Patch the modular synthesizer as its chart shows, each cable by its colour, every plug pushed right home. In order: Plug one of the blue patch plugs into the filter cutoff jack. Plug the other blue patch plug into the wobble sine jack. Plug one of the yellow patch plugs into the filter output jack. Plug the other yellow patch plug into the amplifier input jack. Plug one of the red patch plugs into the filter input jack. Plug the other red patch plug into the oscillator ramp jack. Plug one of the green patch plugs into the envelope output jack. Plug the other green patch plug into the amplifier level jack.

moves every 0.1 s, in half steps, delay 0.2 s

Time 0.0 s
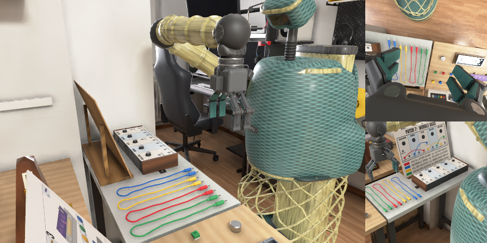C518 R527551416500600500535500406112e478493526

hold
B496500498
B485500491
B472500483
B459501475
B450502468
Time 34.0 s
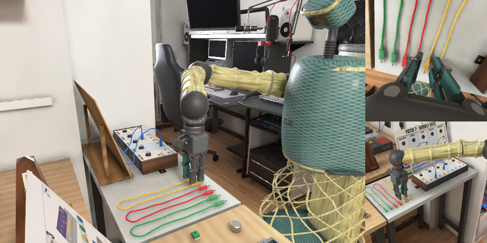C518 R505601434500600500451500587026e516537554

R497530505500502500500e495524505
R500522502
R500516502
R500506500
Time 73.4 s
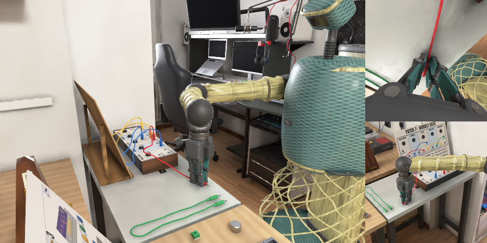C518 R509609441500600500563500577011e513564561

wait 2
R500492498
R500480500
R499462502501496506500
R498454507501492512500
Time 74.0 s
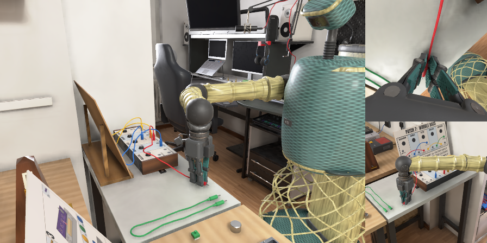C518 R509608441500600500563500577010e513564561

R495456512503488520500
R490464517504486526500
R488466519503484530500e498460519
R490466519503482530500
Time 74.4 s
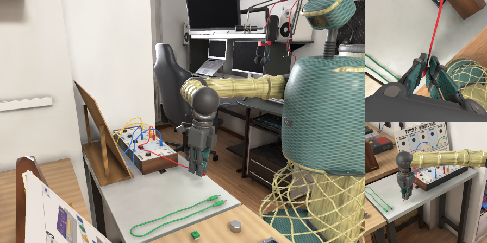C518 R508599443489599501557506582010e512556562

R490468519503482530500
R490470519504484532500
R488470519504484532500
R488472519503482530500
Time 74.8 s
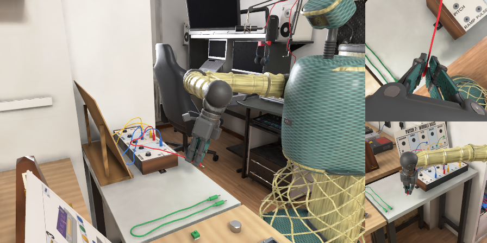C518 R505592447466594499544516589010e512547566

R489476521503482530500
R486484526503484530500
R484490528503484530500
R485494530503482530500
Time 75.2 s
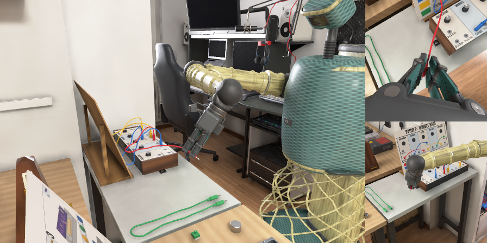C518 R503587451447585496529522593010e513538572

R483496533503482530500
R483494533503484530500e500488543
R485494530503484530500
R485496530503484530500
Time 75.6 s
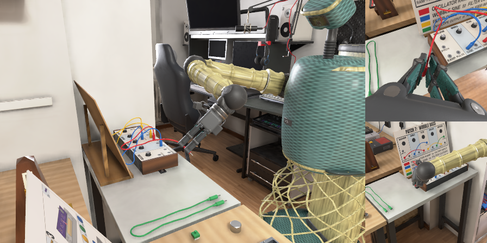C518 R499585459428569489509525596010e513533581

R485496530503482530500
R485496532503482530500
R485496532503484528500
R485496530503484530500
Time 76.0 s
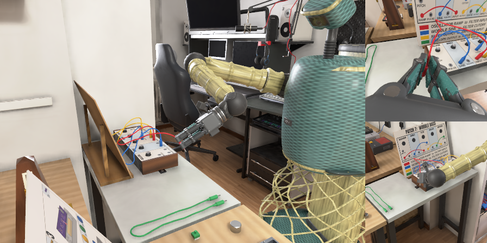C518 R495584465416551480490523597010e513530590

R485494530503482530500
R485494532503482530500
R485496530503484530500
R484498527503484530500
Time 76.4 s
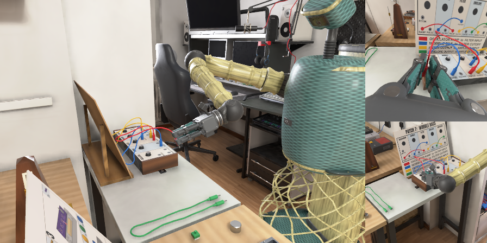C518 R492583472410531469473517595010e514528599

R483502516503482530500
R485506508503482530500
R487514499502486526500
R488520495503490520500
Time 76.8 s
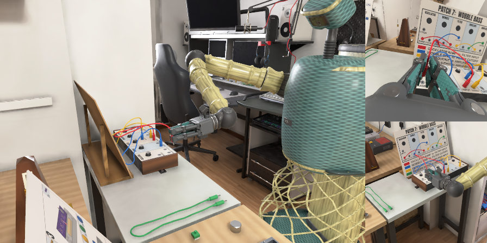C518 R488583477410512458458507591010e515528608

R490518494501494512500
R493514496501496506500
R498508499500498502500
R500502500
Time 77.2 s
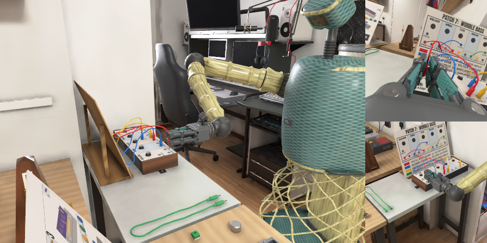C518 R486586476412501452452500588010e515531609

hold
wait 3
R500504500
R500508502
R500510502
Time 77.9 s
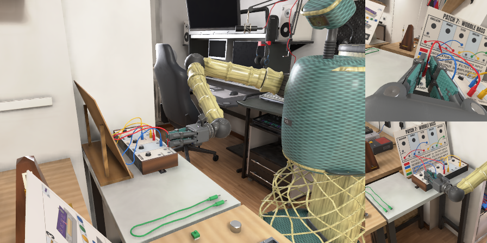C518 R486587476413500451451500587010e514532609

R500510502
R500510500
R500510500
R500510500
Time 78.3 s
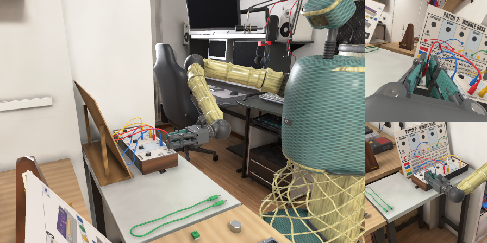C518 R486589477413500451451500587010e514533609

R500508500
hold
hold
hold
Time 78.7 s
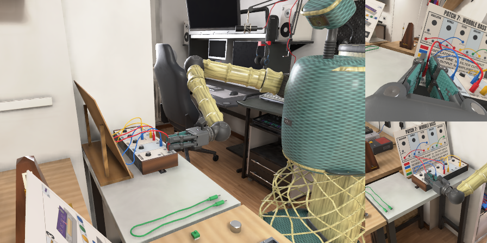C518 R486591477413500451451500587010e514535609

R500506498
R500512498
R500516500
R500518500e498504492
R500520498
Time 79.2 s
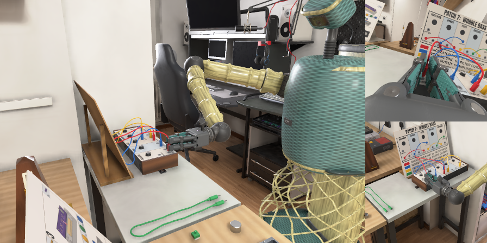C518 R486592477412500452452500588010e514536608

R500522498
hold
hold
R500506498
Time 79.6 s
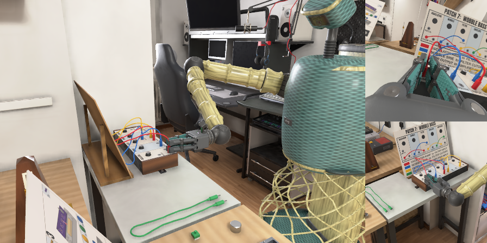C518 R486594477412499452452500588010e513536607

R500500498
R500498498
hold
hold
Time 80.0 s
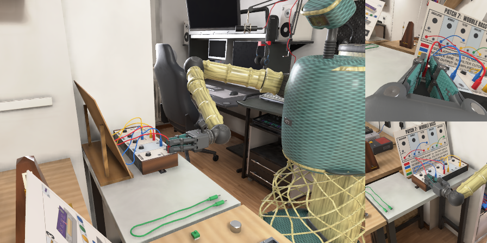C518 R486594477412499452452500588010e513536607

R500498500500500500510
R500498500500500500509
hold
hold
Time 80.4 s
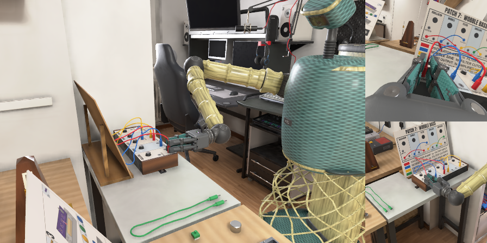C518 R486593477412500452452499588018e513536608

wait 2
R509498504
R520494507500500500507
R539486507501500498500
R553478500504500491500
